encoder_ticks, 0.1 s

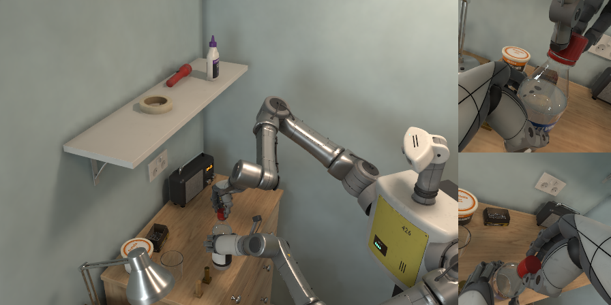R joints 108 79 -98 128 87 -105 145, 557 -367 260, 0 1 -100, 18 -98 0, 26, tips 15 27 134, 26 69 135, 8 70 135, -11 47 60. L joints 60 -1 -62 89 24 -52 99, 554 -364 133, -21 -76 -62, -96 27 0, 63, tips 12 -13 134, 26 -91 135, 7 -93 135, -11 -91 131. Torso joints 802. Camera 1028 794 1211, -34 -80 -50, -92 38 2
3276,2943,930,3503,3037,851,3694,26,15,27,134,26,69,135,8,70,135,-11,47,60,2729,2035,1343,3058,2324,1460,3174,63,12,-13,134,26,-91,135,7,-93,135,-11,-91,131,802

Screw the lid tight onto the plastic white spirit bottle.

3277,2955,930,3516,3016,865,3660,11,13,60,121,22,49,127,7,57,129,-11,46,61,2728,2035,1343,3059,2321,1456,3176,48,15,-50,125,24,-70,133,6,-81,133,-11,-86,131,802
